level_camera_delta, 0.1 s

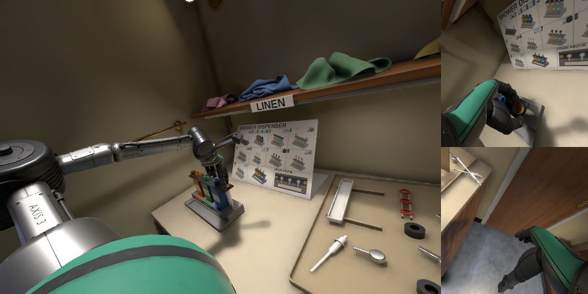R 371 345 -166, 0 100 0, 91 0 41, 96, tips 15 -12 123, 21 106 124, 4 106 125, -13 107 122, -28 104 102. L -66 287 545, 1 100 0, -2 0 -100, 34, tips 15 -22 124, 24 -72 125, 6 -72 125, -10 -40 65, -22 -39 59. Base. Head 67 9. Camera 439, -8 27 96, 96 27 0

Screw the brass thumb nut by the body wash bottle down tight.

R500500500500500500500 L500501500500441500499t500500500i499500500m500500500r500499501l500500500 B500500500 E500500
